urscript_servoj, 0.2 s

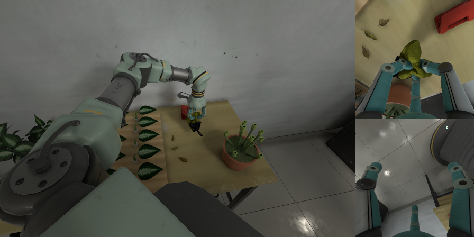R joints 79 98 -92 137 -127 96 110, 252 -431 200, 0 0 -100, 17 99 0, 142, tips 0 -82 147, 71 41 147, -71 41 147. L joints 87 42 -110 70 -107 80 51, 576 343 121, 0 0 -100, 69 72 0, 9, tips 0 15 145, 9 -5 142, -12 -4 143. Torso joints 393. Base. Head 40 46. Camera 86 51 698, 53 45 -72, 64 -77 0
servoj([1.3773, 1.7119, -1.6043, 2.3920, -2.2233, 1.6684, 1.9251]) # right
rq_move(0) # right
set_thumb([0.000, -0.082, 0.147]) # right
set_index([0.071, 0.041, 0.147]) # right
set_middle([-0.071, 0.041, 0.147]) # right
servoj([1.5149, 0.7263, -1.9264, 1.2248, -1.8740, 1.4043, 0.8895]) # left
rq_move(239) # left
set_thumb([0.000, 0.015, 0.145]) # left
set_index([0.009, -0.005, 0.142]) # left
set_middle([-0.012, -0.004, 0.143]) # left
set_torso([0.393])
set_base([0.000, 0.000, 0.0000])
set_head([0.6979, 0.8060])

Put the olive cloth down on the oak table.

servoj([1.4264, 0.6958, -1.9100, 1.1539, -1.8716, 1.3311, 0.8905]) # left
rq_move(196) # left
set_thumb([0.000, -0.018, 0.121]) # left
set_index([-0.025, 0.014, 0.109]) # left
set_middle([0.025, 0.014, 0.108]) # left
set_base([0.000, 0.000, 0.0002])
